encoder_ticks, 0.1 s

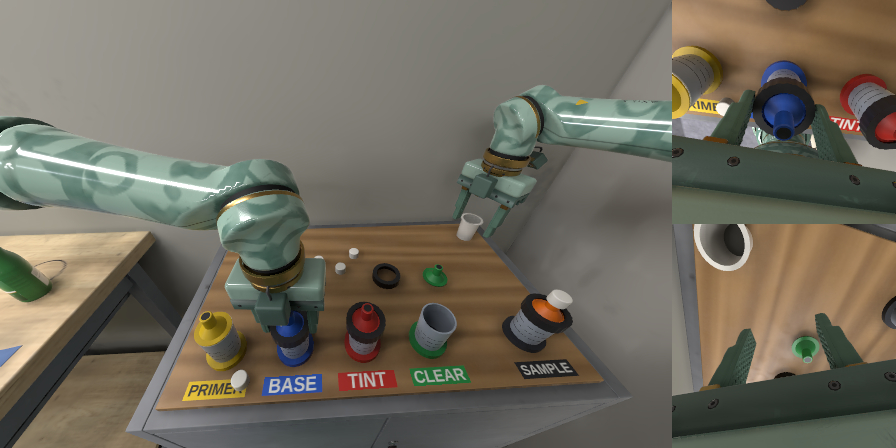R joints 129 48 -120 85 -99 101 -118, 550 -325 122, -1 4 -100, -89 -46 -1, 63. L joints 121 24 -99 124 -104 94 -115, 358 55 92, 1 0 -100, -8 -100 0, 59. Torso joints 271. Base. Camera 180 -5 418, 79 -4 -62, -6 -100 0
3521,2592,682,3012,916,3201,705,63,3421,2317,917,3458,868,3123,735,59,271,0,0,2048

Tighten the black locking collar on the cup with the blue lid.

3475,2542,672,2855,923,3198,607,64,3432,2313,903,3458,879,3107,543,48,271,0,0,2048
